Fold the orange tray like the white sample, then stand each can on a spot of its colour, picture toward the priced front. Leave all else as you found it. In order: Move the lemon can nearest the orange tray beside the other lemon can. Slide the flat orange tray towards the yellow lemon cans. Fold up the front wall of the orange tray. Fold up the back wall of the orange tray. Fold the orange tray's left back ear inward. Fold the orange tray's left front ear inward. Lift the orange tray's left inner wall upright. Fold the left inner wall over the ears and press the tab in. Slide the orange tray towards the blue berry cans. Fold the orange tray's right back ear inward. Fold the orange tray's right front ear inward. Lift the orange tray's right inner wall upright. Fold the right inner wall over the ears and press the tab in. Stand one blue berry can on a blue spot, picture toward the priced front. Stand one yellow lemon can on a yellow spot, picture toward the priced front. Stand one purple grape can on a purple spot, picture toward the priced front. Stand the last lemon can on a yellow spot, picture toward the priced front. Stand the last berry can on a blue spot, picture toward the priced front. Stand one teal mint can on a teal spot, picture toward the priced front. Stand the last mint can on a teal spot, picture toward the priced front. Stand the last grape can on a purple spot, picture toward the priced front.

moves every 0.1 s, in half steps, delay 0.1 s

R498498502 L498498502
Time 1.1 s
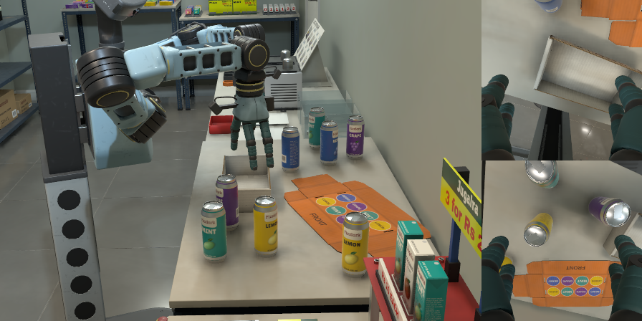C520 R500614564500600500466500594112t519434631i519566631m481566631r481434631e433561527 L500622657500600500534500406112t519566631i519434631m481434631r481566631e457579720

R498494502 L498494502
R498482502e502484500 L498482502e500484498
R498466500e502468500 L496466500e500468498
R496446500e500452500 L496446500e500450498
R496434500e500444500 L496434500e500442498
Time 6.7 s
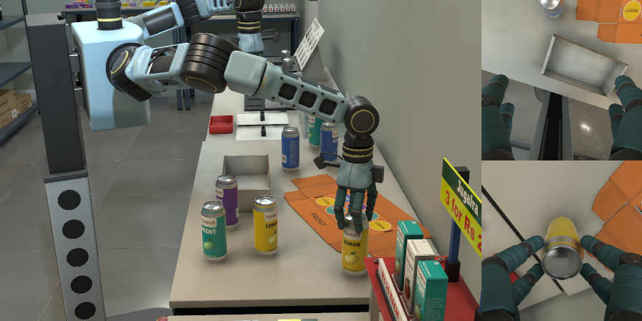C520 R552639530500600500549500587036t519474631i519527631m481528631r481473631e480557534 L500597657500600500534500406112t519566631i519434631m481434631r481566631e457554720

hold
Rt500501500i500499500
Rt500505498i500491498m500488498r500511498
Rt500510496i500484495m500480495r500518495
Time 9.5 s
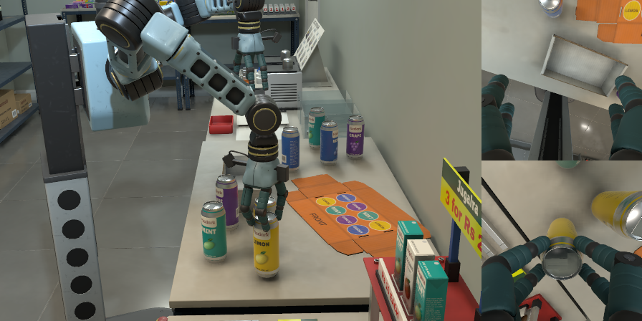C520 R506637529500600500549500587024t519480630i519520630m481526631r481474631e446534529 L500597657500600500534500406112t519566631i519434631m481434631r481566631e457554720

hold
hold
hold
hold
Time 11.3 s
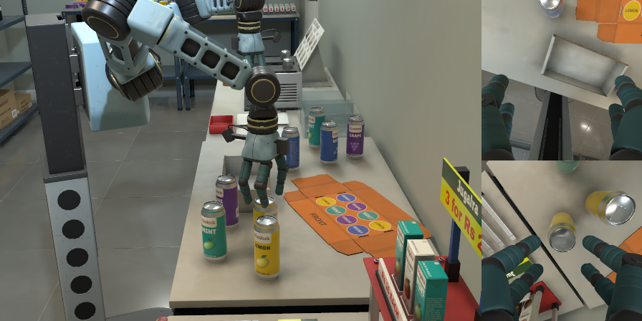C520 R506623529500600500549500587044t519470631i519530631m481531631r481469631e439530531 L500597657500600500534500406112t519566631i519434631m481434631r481566631e457554720

B511489480
B519479464
B526471450
B532465438
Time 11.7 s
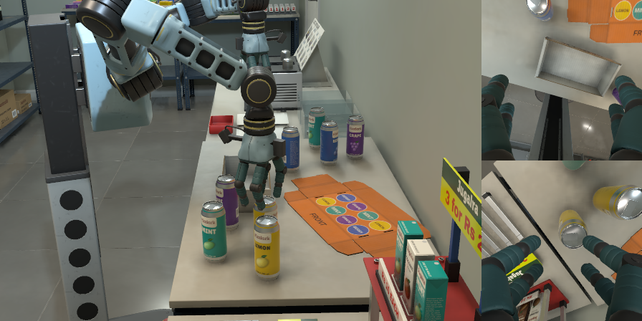C520 R504622522500600500553500585044t519470631i519530631m481531631r481469631e439530527 L505596651500600500529500404112t519566631i519434631m481434631r481566631e467554714

B536460430
B538457425
B539456424
B538457425
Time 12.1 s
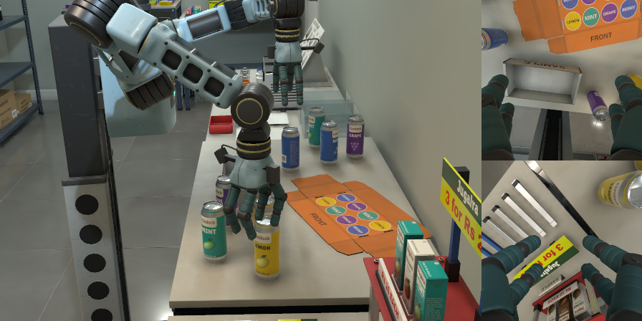C520 R500623492500600500568500573044t519470631i519530631m481531631r481469631e436530511 L526597618500600500511500401112t519566631i519434631m481434631r481566631e499554689

B536460430
B531465438
R496496506 B526471450
B519479463
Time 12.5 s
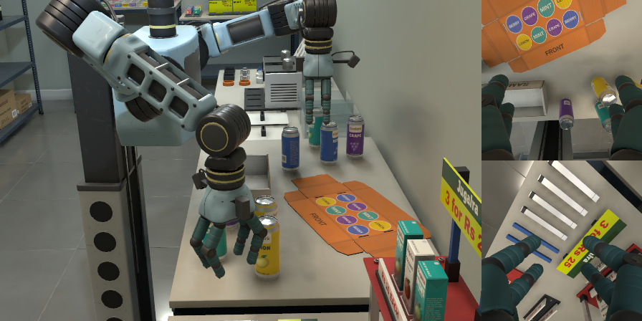C520 R489623463500600500582500558044t519470631i519530631m481531631r481469631e429530495 L539597581500600501490500400112t519566631i519434631m481434631r481566631e527554657

B512488478
hold
hold
hold
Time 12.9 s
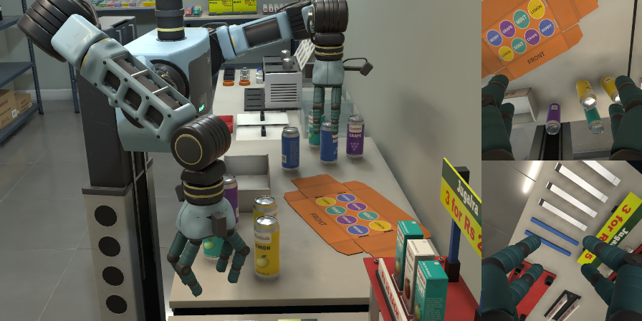C520 R483623453500600500586500552044t519470631i519530631m481531631r481469631e426529490 L542597567500600501483500401112t519566631i519434631m481434631r481566631e536554644

hold
hold
hold
hold
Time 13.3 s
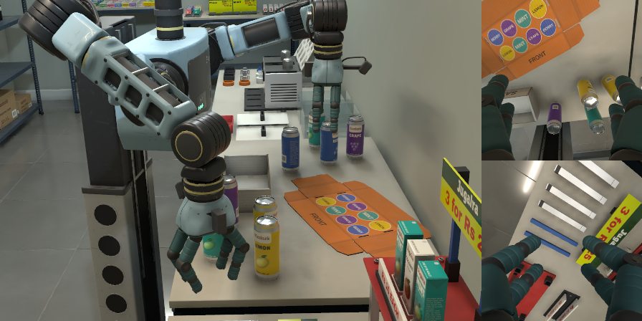C520 R483622454500600500586500552044t519470631i519530631m481531631r481469631e426530489 L542597569500600500483500401112t519566631i519434631m481434631r481566631e536554644

hold
hold
Rt499493501i500507502m500507501r500493501
Rt499473500i500527501m500527500r500473500
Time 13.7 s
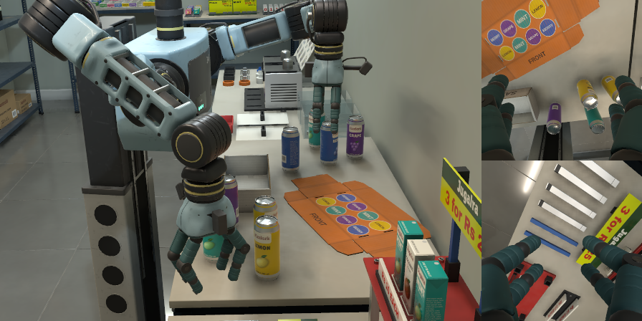C520 R483622454500600500586500552044t519470631i519530631m481531631r481469631e426530489 L542597569500600500483500401112t519566631i519434631m481434631r481566631e536554644

Rt500453492i500549492m500547492r500452492
Rt500449483i500551484m500554482r500446482
Rt500465483i500540481m500539482r500461482
Rt500481487i500522485m500522485r500478485
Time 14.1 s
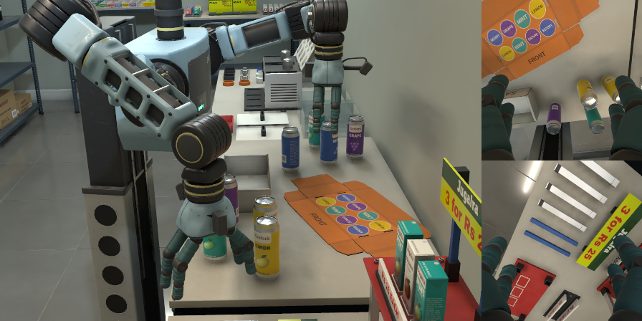C520 R483623454500600500586500552112t519424626i519572627m481573627r481428627e426530489 L542597568500600500483500401112t519566631i519434631m481434631r481566631e536554644

Rm500509493r500491493
hold
hold
Rr500499499
